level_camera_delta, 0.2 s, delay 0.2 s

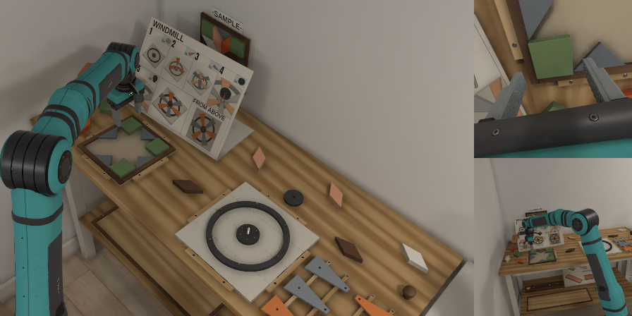R -275 1122 1268, -1 100 1, -63 0 -77, 74. Camera 1176, 5 71 70, 100 -7 0

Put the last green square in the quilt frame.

R448480564504442509500
